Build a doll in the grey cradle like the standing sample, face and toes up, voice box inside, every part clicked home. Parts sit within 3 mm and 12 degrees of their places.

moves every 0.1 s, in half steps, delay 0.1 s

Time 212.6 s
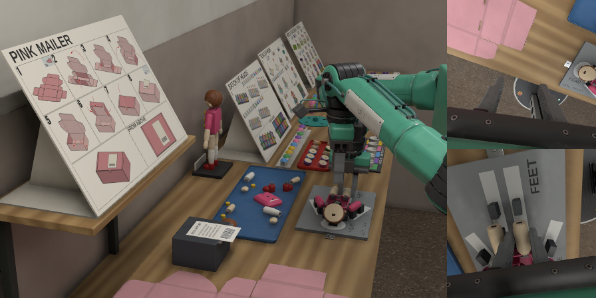C520 R589685659500600500596500471024e590630752 L563633568501600500511500599053e600601486

hold
R501478502
R497458502498506501500
R474448505500532500500
R448452508500560500500
R428476511500582500500
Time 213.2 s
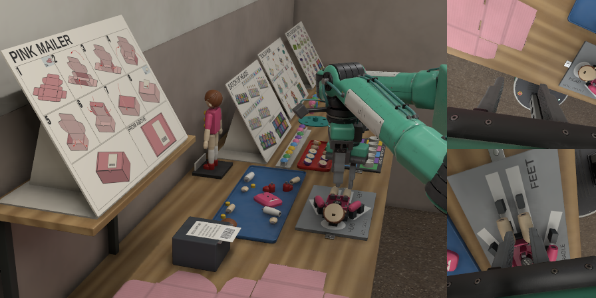C520 R583676660500600500587500451024e590625752 L563633568501600500511500599053e600601486

R418502513500592500540
R416516515500596500540
R414518516499598503533e499506498
R416518515499598503500
R415518513501596502500
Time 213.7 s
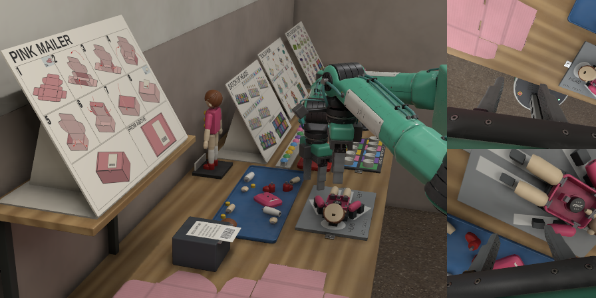C520 R560678664500600499518499402070e590627752 L563633568501600500511500599053e600602486

R415518513501596502500
R415518513499598503500
R415516513499598503500
R419516512498592501500
R434514512499576503500e487508477
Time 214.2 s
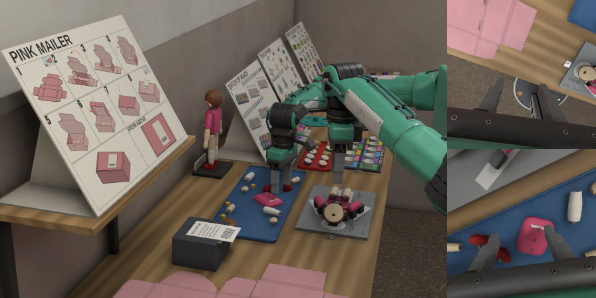C520 R538683667500600499435499424070e586631746 L563633568501600500511500599053e600602486

R453510509501556502500e490502481
R476502504501530502500e492498488
R494500502
hold
hold
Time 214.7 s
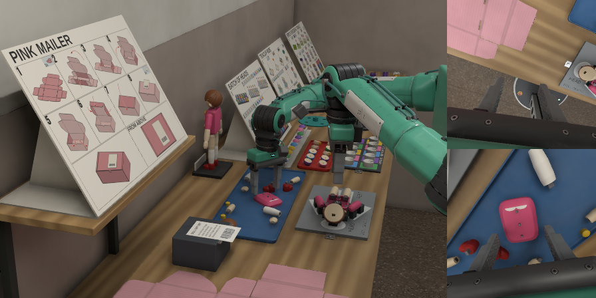C520 R531685668499600500418499443070e585631744 L563633568501600500511500599053e600602486

R502512503
R502528503499500498500
R502536503
R503530501
R503518501
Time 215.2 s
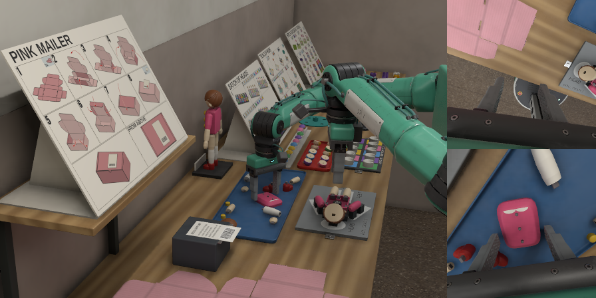C520 R531691669500600499418500443070e586635744 L563633568501600500511500599053e600602486

hold
hold
R503498501498500501460
R503498501498500501460
R503498501500500500460
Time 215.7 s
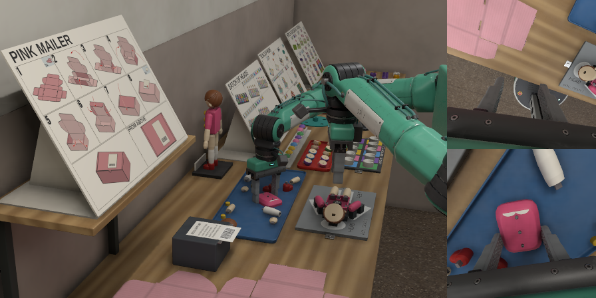C520 R531692669499600499418499443059e586635744 L563633568501600500511500599053e600602486

R503498501500500500490
R501498502500500500490
R501498502500500500490
hold
hold
hold
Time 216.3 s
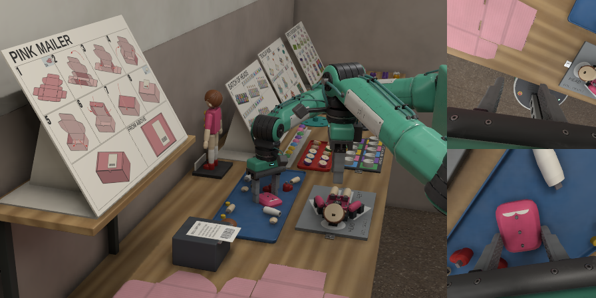C520 R531692669500600499418499443059e586635744 L563633568501600500511500599053e600602486

hold
R503478501
R511458498500506500500
R542444484501522502500
R578446470500540500500
R607454458500554500500e503488508
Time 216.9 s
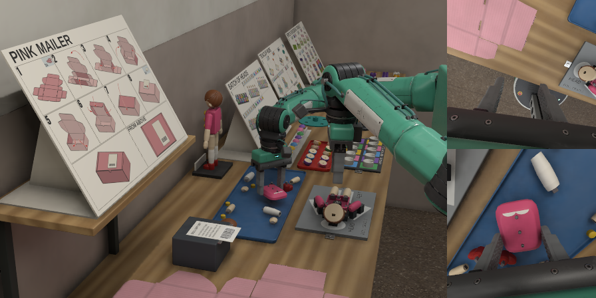C520 R539683665499600499410499456059e586632746 L563633568501600500511500599053e600602486

R620464452500562500500
R627470450500564500500
R626472448499566498500
R621476451499564498500
R608482457499556498500
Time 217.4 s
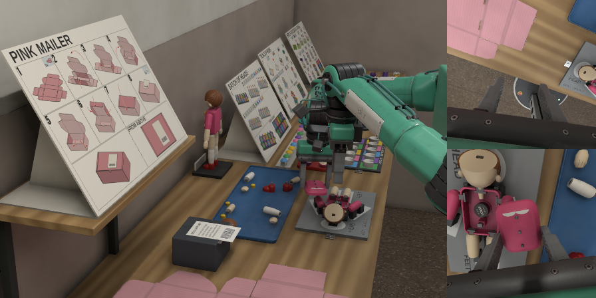C520 R570675652498600500401498512059e584632743 L563633568501600500511500599053e600602486

R575504472499538498500
R539526486501520497500
R514524496
R504508499
hold
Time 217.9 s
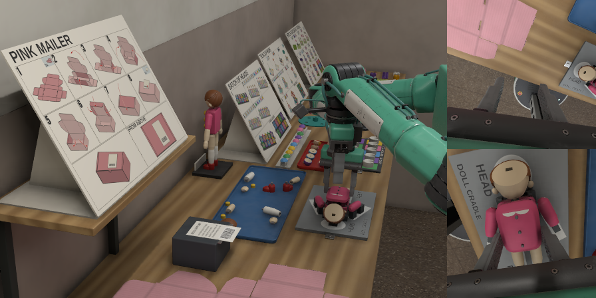C520 R580678648499600500405499530059e583636739 L563633569501600500511500599053e600601486

hold
hold
hold
R502502503
R502504503
R502508503
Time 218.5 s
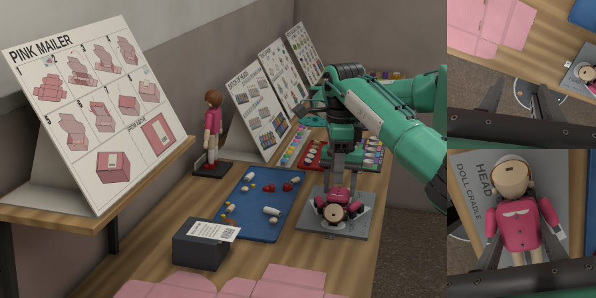C520 R580678648499600500405499530059e583636739 L563633568501600500511500599053e600602486

R501510502
R501514502
R503516501
R503518501
R501516502
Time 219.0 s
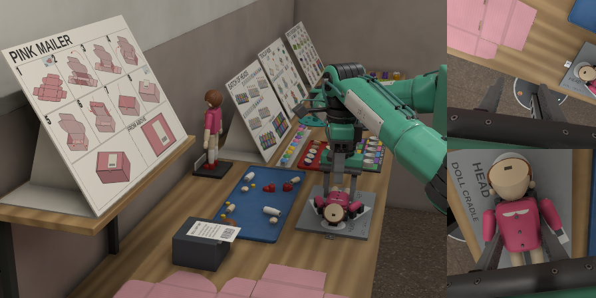C520 R580681648499600500405499530059e584638739 L563633568501600500511500599053e600601486

R502518503
hold
hold
R502508503
R502500503
R504498502
